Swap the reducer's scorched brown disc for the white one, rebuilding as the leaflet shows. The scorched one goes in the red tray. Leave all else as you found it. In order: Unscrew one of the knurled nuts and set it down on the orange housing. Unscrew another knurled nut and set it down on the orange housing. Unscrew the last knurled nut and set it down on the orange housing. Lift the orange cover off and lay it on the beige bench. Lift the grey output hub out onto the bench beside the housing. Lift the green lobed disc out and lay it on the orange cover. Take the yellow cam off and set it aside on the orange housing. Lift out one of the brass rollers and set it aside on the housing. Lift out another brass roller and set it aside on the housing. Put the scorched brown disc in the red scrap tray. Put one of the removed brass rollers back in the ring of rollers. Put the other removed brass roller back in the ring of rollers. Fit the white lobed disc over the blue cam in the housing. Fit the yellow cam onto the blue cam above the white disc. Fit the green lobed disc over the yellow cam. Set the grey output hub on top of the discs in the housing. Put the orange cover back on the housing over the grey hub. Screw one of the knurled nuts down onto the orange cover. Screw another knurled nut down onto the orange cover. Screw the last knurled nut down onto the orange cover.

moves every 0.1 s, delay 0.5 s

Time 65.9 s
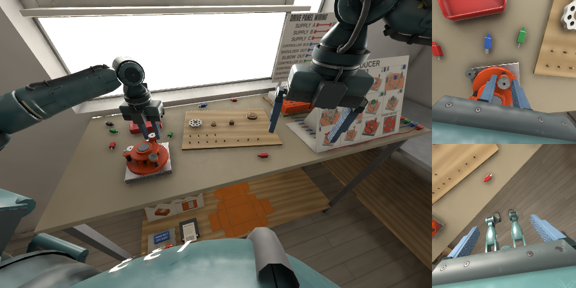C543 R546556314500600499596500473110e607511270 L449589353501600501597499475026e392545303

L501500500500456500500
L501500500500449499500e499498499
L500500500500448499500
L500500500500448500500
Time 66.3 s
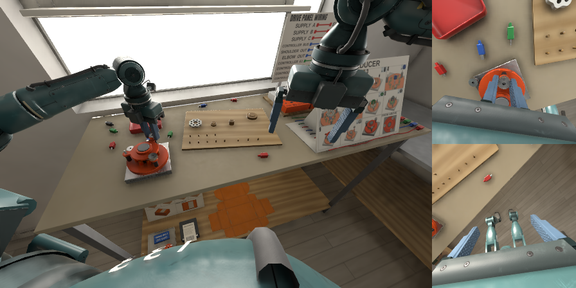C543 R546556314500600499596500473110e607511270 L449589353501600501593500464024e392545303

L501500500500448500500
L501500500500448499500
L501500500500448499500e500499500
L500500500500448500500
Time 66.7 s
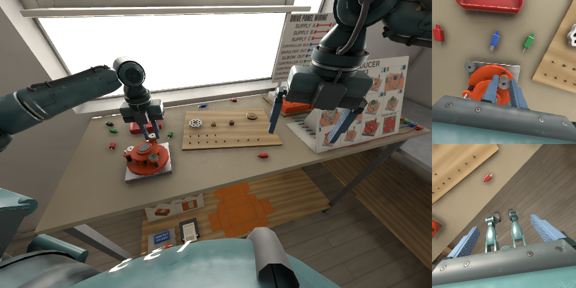C543 R546557314500600499596500473110e607512270 L449590353501600501594499533024e392545303

L500500500500448500500
L500500500500448500500
L500500500500449500500e500499500
L500500500500448500500
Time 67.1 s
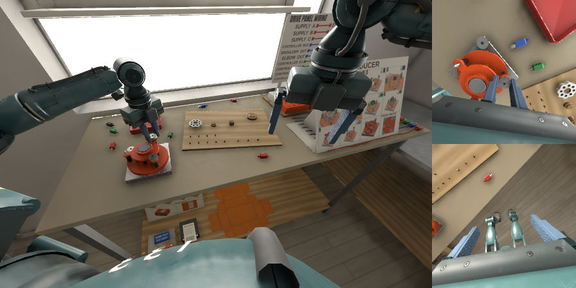C543 R546557314500600499596500473110e607512270 L449590353501600501543499590023e392546303

L500500500500448499500
L500500500500448499500
L500500500500448500500e499497500
L500500500500448500500
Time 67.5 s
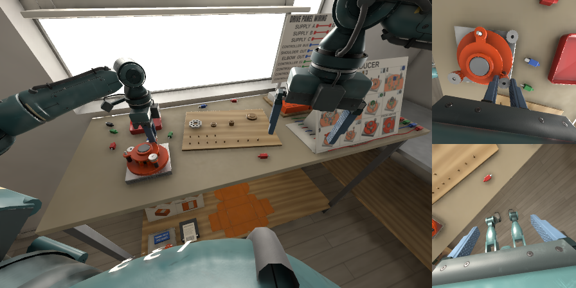C543 R546557314500600499596500473110e607512270 L449590353501600501468499595023e392546303

L500500500500448499500
L500500500500448499500
L501500500500448500500
L501500500500449500500
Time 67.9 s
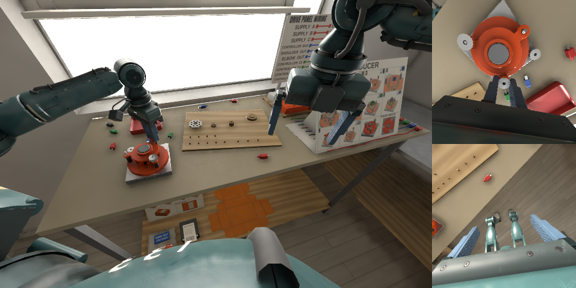C543 R546557314500600499596500473110e607512270 L449589353501600501410500544023e392545303

L501500500501449499500
L501500500501448499500e499498499
L501500500500448499500
L501500500500448499500
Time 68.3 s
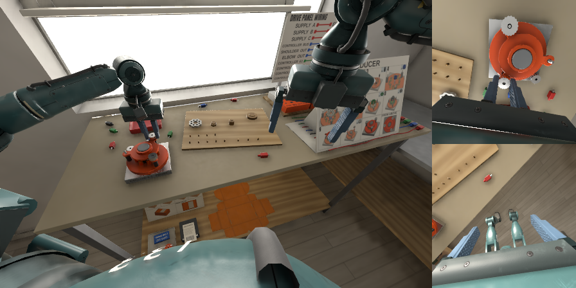C543 R546556314500600499596500473110e607511270 L449589353500600500405501468023e392545303

L501500500501448499500
L501500500501448499500
L501500500500452499510
L501500500500471500509e500498500
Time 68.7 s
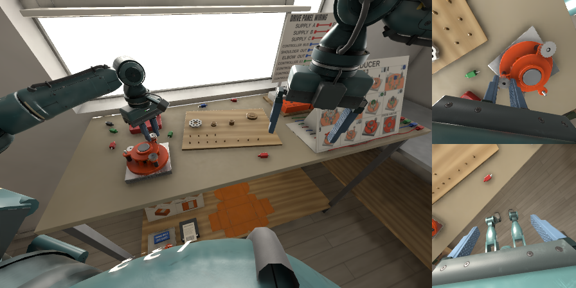C543 R546556314500600499596500473110e607511270 L449589353501600501455501411023e392545303

L501500500501495500500
L500500500501522500500
L499500500500543500500
L500500500500553500500
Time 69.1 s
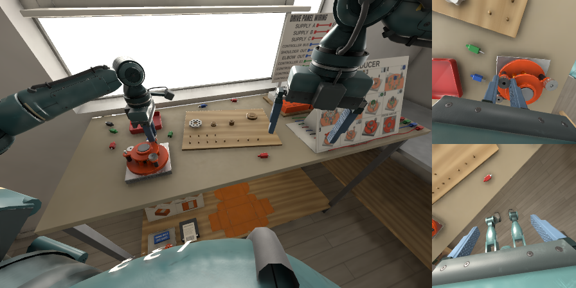C543 R546556314500600499596500473110e607511270 L449589353501600501529500404024e392546303

L500500500500555500500
L500500500500554501500e499496500
L500500500500554501500
L500499500500554500500
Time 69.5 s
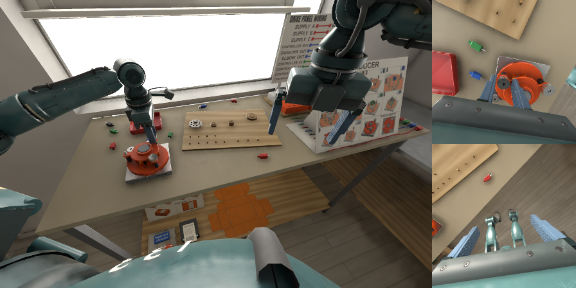C543 R546557314500600499596500473110e607512270 L449590353501600501504501400032e392546303

L500500500499554500500
L500501500500554501500
L500500500500555501500
L500500500500554500500
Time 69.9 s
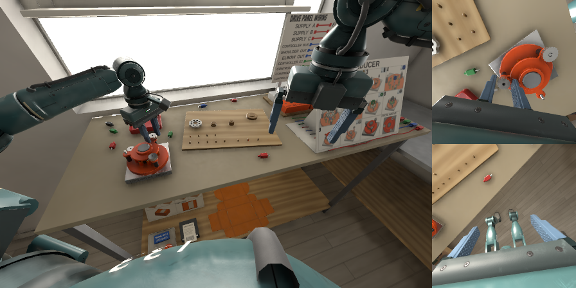C543 R546556314500600499596500473110e607511270 L449589353501600501430501429032e392544303

L500500500500554500500e500497500
L500500500500554501500
L500500500500554501500
L500501500500555500500
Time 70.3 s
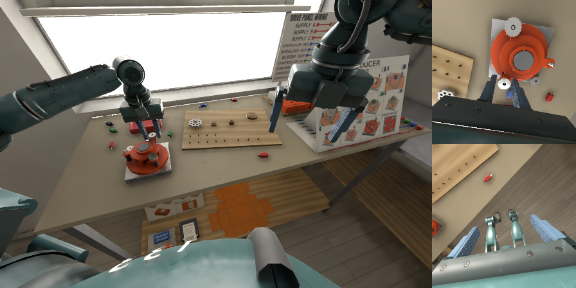C543 R546556314500600499596500473110e607511270 L449589353501600501400501503032e392545303

L500500501500555500500
L500499500500554501500
L500500500500554501500e500498500
L500500500500554500500
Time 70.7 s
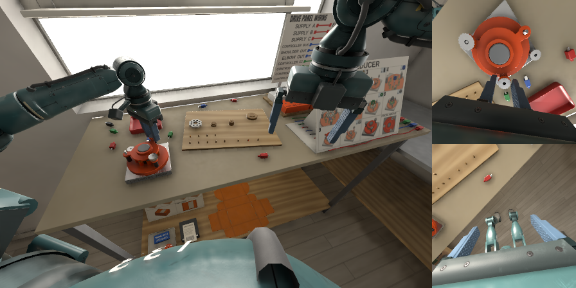C543 R546557314500600499596500473110e607511270 L449589353501600501433500574032e392545303

L499500500500554500500
L500500500500554500500
L500500500500555500500
L500500500500555500500e499496500
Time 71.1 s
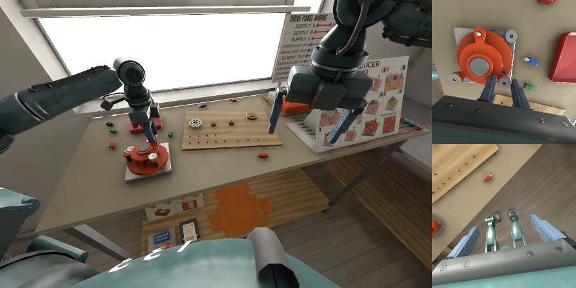C543 R546557314500600499596500473110e607512270 L449590353501600501509499600032e392546303

L500500500500554501500
L500499500501554500500
L501500500500554500500
L500501500500554500500
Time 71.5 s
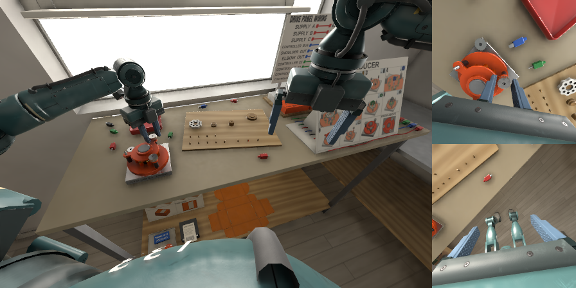C543 R546557314500600499596500473110e607512270 L449590353501600501579499561032e392546303

L500500500500551500488
L500500500500533500500
L500500500500513500500
hold
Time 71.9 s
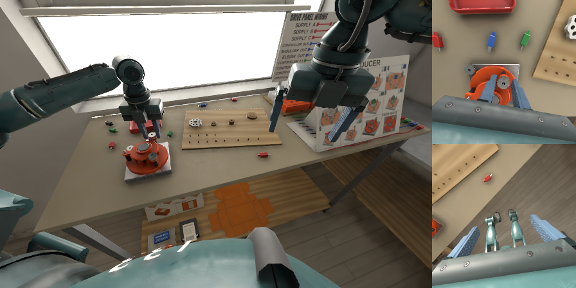C543 R546556314500600499596500473110e607511270 L449588353501600501599499485032e392544303

hold
L500500500500477500496e500497500
L500500500500454500500
L500500500500446500500
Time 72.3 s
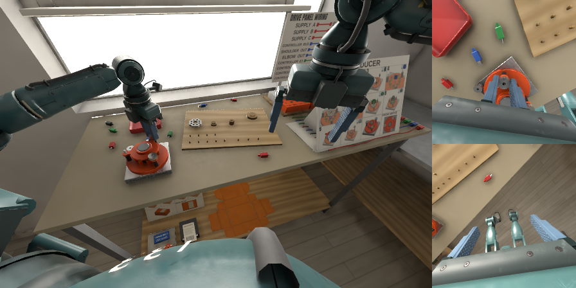C543 R546556314500600499596500473110e607511270 L449588353501600501579500439023e392545303

L500500500500446500500
L501500500500446500500
L501500500500445500500e500499500
L501500500500445499500
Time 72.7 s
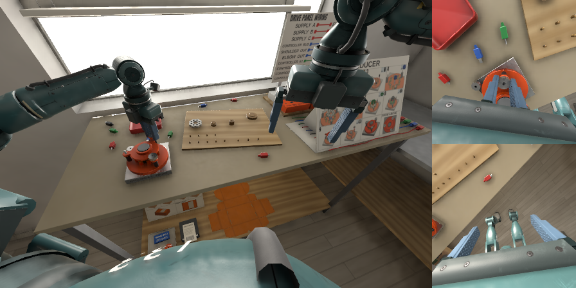C543 R546556314500600499596500473110e607511270 L449589353501600501595499468023e392545303

L501500500500446499500
L501500500500445499500
L501500500500445499500e500499500
L501500500500445500500
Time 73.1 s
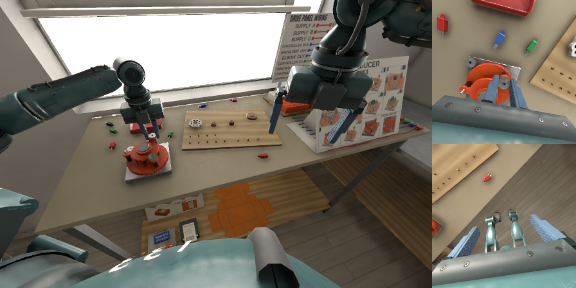C543 R546557314500600499596500473110e607512270 L449590353501600501588499548023e392545303

L501500500501446500500
L501500500501445499500
L501500500500445499500e498497499
L501500500500446499500
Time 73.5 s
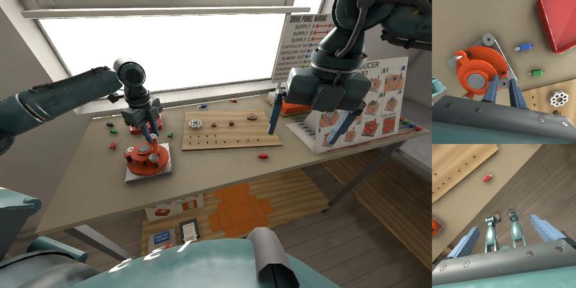C543 R546557314500600499596500473110e608512270 L449590353501600501525499597023e392546303

L501500500500445499500
L501500500500445499500
L501500500500446499500
L501500500500446499500
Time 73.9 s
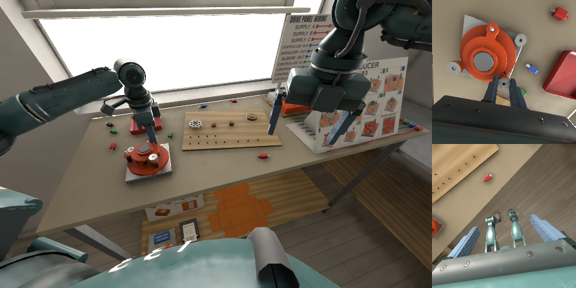C543 R546557314500600499596500473110e608512270 L449589353500600501446500584023e392545303

L501500500500445499500
L501500500500445499500e499498499
L501500500501445499500
L501500500501445499500
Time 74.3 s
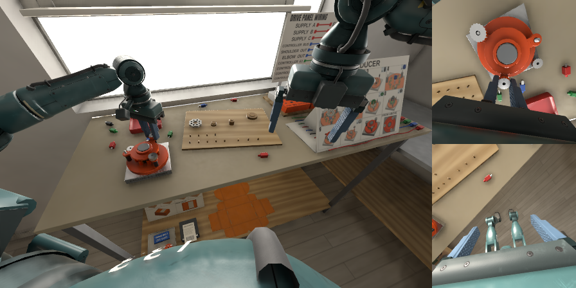C543 R546556314500600499596500473110e607511270 L449589353500600501402500518023e392545303

L500500500500445499500
L500499500500445499500
L500499500500446500500e500499500
L500499500500446500500
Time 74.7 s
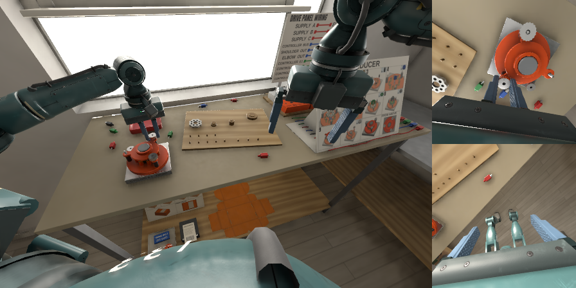C543 R546557314500600499596500473110e607511270 L449589353501600501420501440023e392545303

L500498500500449500500
L500499500500468500500
L500500500500488500500
L500500500
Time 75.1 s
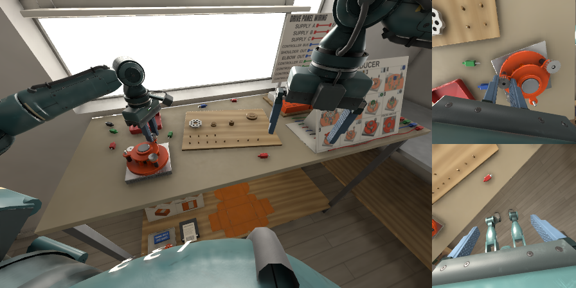C543 R546557314500600499596500473110e607512270 L449589353501600501490501401023e392546303

hold
L500499500
L500495500
L500491500500501500500
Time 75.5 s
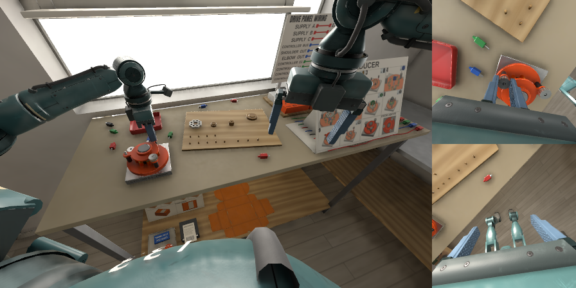C543 R546557314500600499596500473110e607512270 L449589353501600501538500408023e392546303

L501491501500506500500
L502492502500511500500
L502495502500517500500
L502497501500521500500e500495501
L502499501500523500500
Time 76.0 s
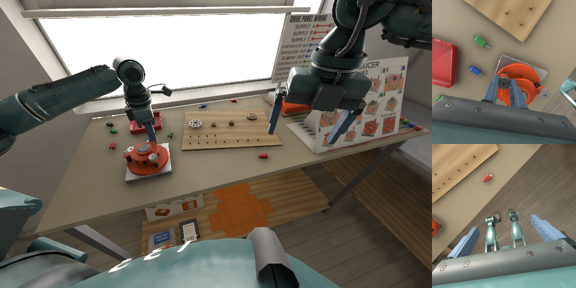C543 R546557314500600499596500473110e607512270 L449588353501600501538500407023e392546303

L501499501500523500500
L502500501499523500500
L502500501500524500500
L502500502500527500500
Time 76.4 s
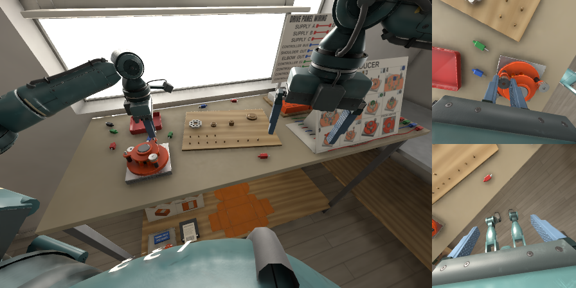C543 R546557314500600499596500473110e607512270 L450585354501600501519500402023e393544304

L503500502500531500500
L504500502500538501500
L504500503500545501500
L504500503500547500500
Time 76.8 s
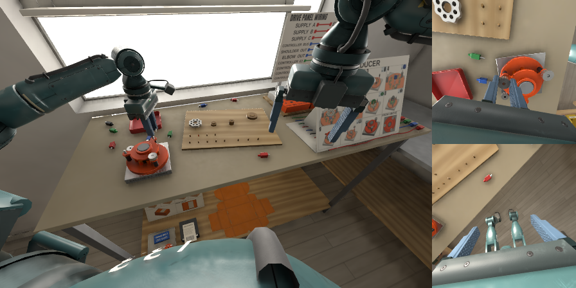C543 R546556314500600499596500473110e607511270 L450584354501600500484500401023e394543305

L504500503500547500500e502497502
L504500503500541500500
L503499502500535500500
L502500502500529500500
